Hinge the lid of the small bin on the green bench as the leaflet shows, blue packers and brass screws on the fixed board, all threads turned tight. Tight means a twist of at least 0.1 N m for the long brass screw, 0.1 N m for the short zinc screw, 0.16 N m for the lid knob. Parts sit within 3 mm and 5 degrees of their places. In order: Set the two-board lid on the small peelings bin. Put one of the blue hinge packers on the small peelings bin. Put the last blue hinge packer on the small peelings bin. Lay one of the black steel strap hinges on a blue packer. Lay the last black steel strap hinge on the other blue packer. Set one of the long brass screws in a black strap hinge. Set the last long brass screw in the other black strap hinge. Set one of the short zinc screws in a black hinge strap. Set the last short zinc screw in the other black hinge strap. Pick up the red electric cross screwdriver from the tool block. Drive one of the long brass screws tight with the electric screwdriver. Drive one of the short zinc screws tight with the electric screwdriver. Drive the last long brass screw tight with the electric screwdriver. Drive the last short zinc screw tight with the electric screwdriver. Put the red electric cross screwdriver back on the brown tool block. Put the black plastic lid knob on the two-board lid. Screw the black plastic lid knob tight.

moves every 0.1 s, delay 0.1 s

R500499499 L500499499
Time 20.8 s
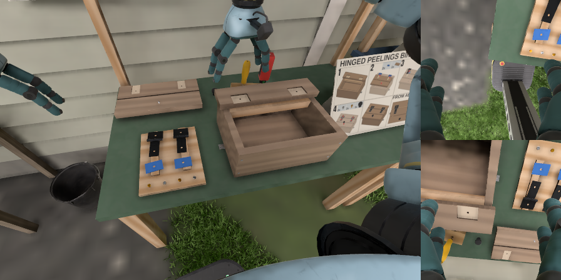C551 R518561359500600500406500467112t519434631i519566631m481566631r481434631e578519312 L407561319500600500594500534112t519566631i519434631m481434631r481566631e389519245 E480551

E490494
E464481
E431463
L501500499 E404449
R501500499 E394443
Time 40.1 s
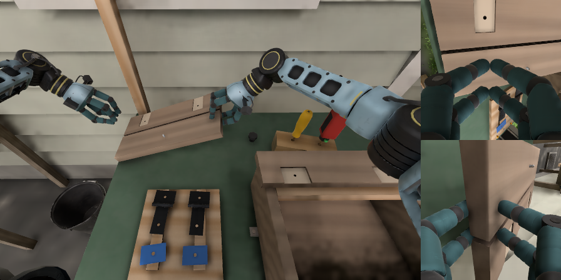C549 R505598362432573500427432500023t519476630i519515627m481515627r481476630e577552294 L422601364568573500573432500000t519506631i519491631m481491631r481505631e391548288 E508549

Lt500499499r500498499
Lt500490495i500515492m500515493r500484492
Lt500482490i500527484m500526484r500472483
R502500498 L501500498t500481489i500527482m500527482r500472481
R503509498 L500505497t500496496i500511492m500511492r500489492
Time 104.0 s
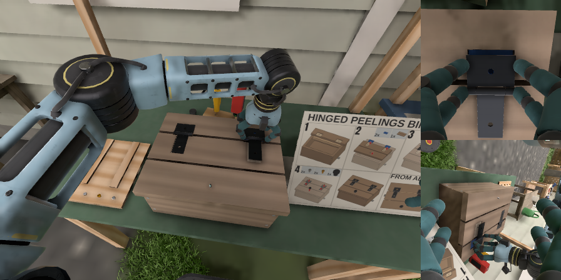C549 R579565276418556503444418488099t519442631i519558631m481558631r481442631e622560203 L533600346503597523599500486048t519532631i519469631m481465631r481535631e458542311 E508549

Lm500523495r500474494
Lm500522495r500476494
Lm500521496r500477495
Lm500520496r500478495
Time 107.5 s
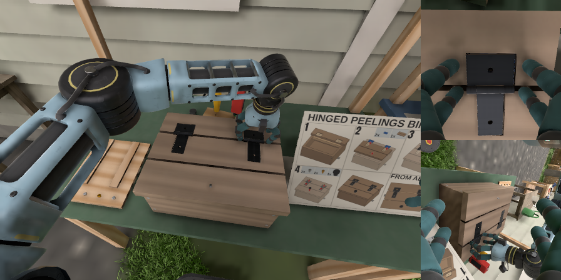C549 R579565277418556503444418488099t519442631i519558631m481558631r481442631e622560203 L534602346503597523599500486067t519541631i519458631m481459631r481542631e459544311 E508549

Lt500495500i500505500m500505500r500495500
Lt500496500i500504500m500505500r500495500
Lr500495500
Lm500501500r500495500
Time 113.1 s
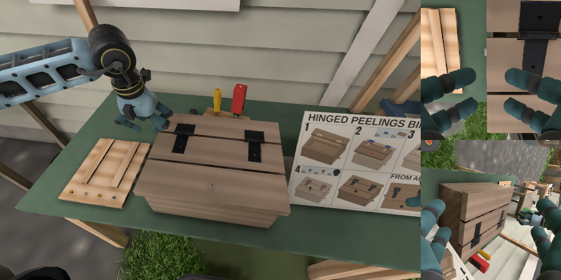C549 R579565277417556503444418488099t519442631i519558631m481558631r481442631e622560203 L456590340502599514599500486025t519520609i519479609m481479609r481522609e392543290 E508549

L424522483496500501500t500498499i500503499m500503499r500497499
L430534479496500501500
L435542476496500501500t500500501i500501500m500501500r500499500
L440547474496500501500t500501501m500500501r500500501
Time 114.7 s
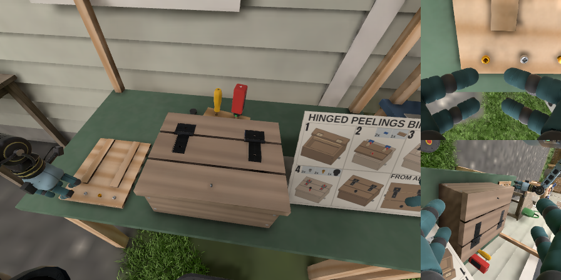C549 R579565277418557503443418488099t519442631i519558631m481558631r481442631e623560203 L385637315501600500599499486022t519519609i519481609m481481609r481519609e374555244 E508549

hold
L500500499
hold
hold
hold
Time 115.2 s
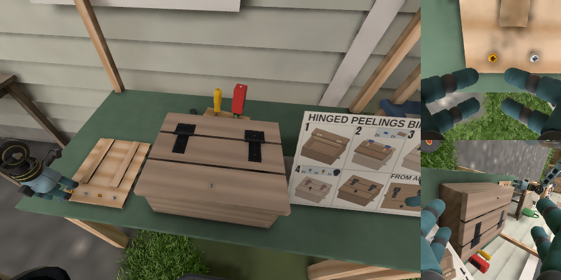C549 R579565277418557503443418488099t519442631i519558631m481558631r481442631e623560203 L384638314501600500599499486022t519519609i519481609m481481609r481519609e374555244 E508549

hold
L501500500
hold
hold
L501500499
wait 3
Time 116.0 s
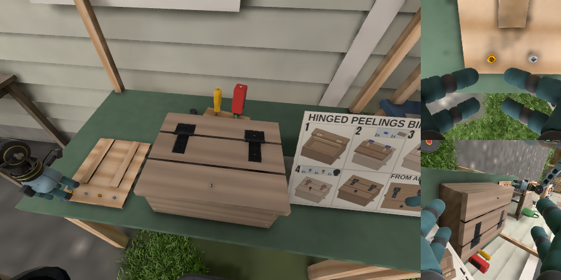C549 R579565277418557503444418488099t519442631i519558631m481558631r481442631e623560203 L384638314501600500599499486022t519519609i519481609m481481609r481519609e374555244 E508549

L501507500
L501514501
L501519502500500501500
L501519501
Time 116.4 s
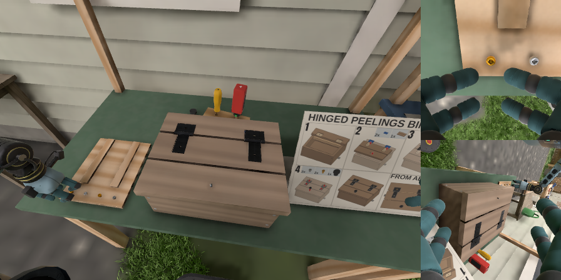C549 R579565277418557503443418488099t519442631i519558631m481558631r481442631e623560203 L385641315500600500599499486022t519519609i519481609m481481609r481519609e374555246 E508549

L500514500
hold
hold
Lt500495500i500504501m500505500r500495500
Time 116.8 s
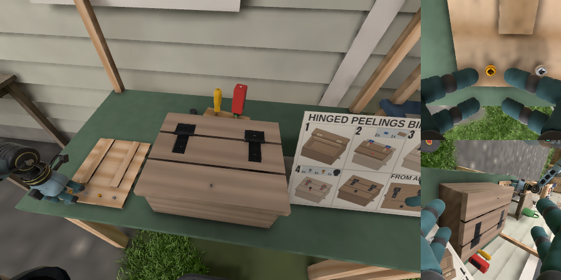C549 R579565277418557503443418488099t519442631i519558631m481558631r481442631e623560203 L385645315500600499599500486022t519519609i519481609m481481609r481519609e374555248 E508549

hold
Lt500495500i500505501m500505500r500495500
Lt500495500i500505500m500505500r500495500
Lt500495500i500505500m500505500r500495500
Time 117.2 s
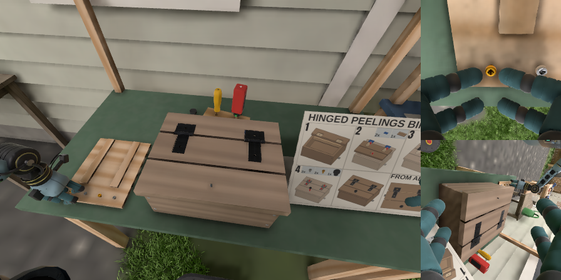C549 R579565277418557503444418488099t519442631i519558631m481558631r481442631e623560203 L385645315500600500599500486013t519514609i519485610m481485609r481514609e374555248 E508549

Lt500495500i500505500m500505500r500495500
Lt500495500i500505500m500505500r500495500
Lt500495500i500505500m500505500r500495500
Lt500500499i500500499m500505500r500495500
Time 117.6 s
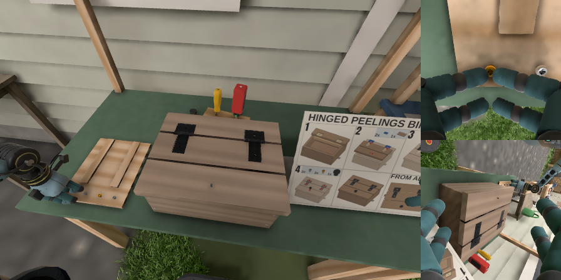C549 R579565277418557503444418488099t519442631i519558631m481558631r481442631e623560203 L385645315500600500599500486002t519508610i519490609m481491609r481509609e374555248 E508549

Lt500499499i500502499m500502499r500498499
Lt500498498i500503497m500501498r500499498
Lt500497499i500504499m500502498r500498498
hold
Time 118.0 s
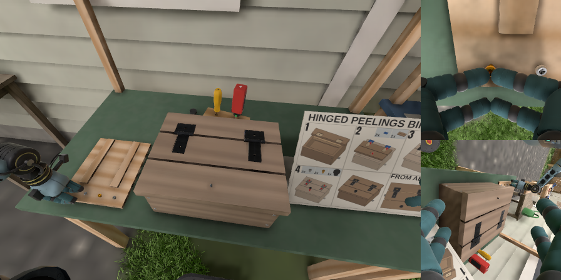C549 R579565277418557503444418488099t519442631i519558631m481558631r481442631e623560203 L385645315500600500599500486001t519508609i519491609m481493609r481507609e374555248 E508549

hold
L500494500m500501499r500499499
L502486500i500503498
L509475504
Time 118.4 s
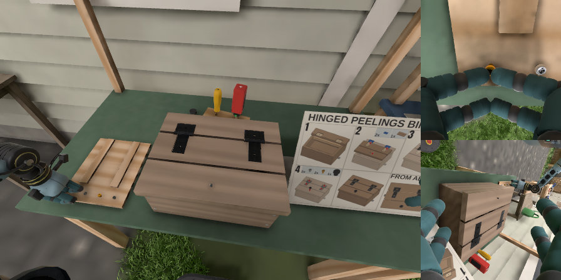C549 R579565277418557503444418488099t519442631i519558631m481558631r481442631e623560203 L385644315500600500599500486000t519508609i519491610m481493609r481507609e374555248 E508549

L519465507t500498499
L532459513
L542455517
L549453520
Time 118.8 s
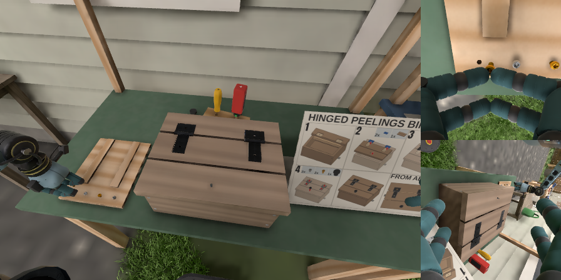C549 R579565277418557503443418488099t519442631i519558631m481558631r481442631e623560203 L391634317500600500599500486000t519507610i519491610m481493609r481507609e374554247 E508549

L552452522
L554452522
L554452522t500499499
L554453522
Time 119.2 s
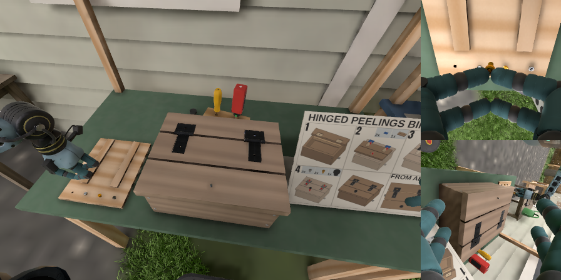C549 R579565277418557503443418488099t519442631i519558631m481558631r481442631e623560203 L406620324499600500599501486000t519507610i519491610m481493609r481507609e374553254 E508549

L554453522
L554452522
L555453522e519484547
L556456522e523480548
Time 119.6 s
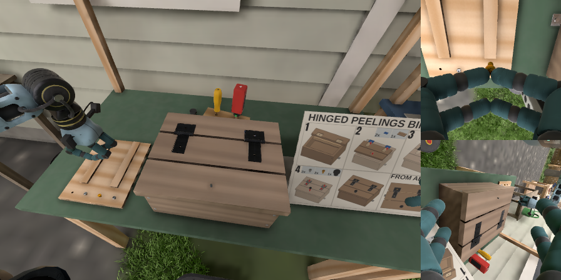C549 R579565277418557503443418488099t519442631i519558631m481558631r481442631e623560203 L422606331499600500599501486000t519508610i519491610m481493609r481507609e377551267 E508549

L559461522
L563472523
L566482523
L569493523
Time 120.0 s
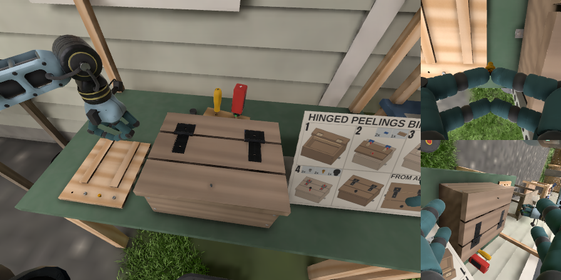C549 R579565277418557503443418488099t519442631i519558631m481558631r481442631e623560203 L442594339499600499599501486001t519508610i519491610m481493609r481507609e388544286 E508549

L571500523
L571505522
L570507522
L565509520
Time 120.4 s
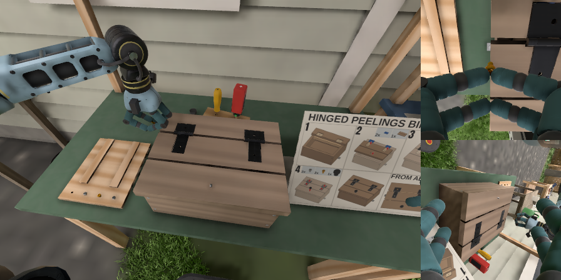C549 R579565277418557503443418488099t519442631i519558631m481558631r481442631e622560203 L461594345499600499599501486001t519508610i519491610m481493609r481507609e399542297 E508549

L558512518
L541518512
L524522507
L510519503
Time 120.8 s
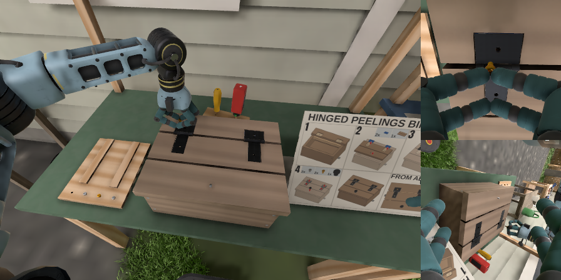C549 R579565276418557503444418488099t519442631i519558631m481558631r481442631e622560203 L478599351499600499599501486001t519508610i519491610m481493609r481507609e416543307 E508549

L502513501
hold
hold
hold
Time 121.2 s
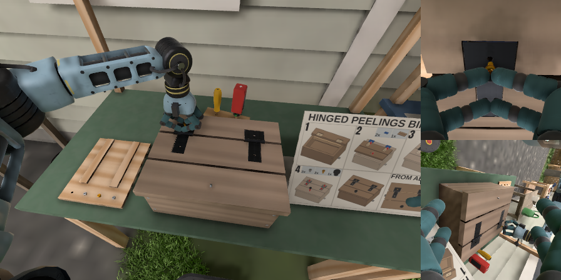C549 R579565276418557503444418488099t519442631i519558631m481558631r481442631e622560203 L480602351499600499599500486001t519508610i519491610m481493609r481507609e417545308 E508549

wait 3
L498499499
L497499499
hold
hold
